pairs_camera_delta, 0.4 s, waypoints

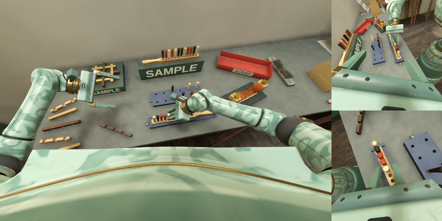R 20 24 658, -59 30 75, 6 -91 41, 30. L -212 -76 526, 89 12 43, -10 99 -7, 110. Camera 678, 0 -45 -90

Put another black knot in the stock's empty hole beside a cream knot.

R: position x=+8 y=-43 z=-23 rotation rx=-0.1 ry=+4.6 rz=+8.4 | L: position x=+0 y=+0 z=+0
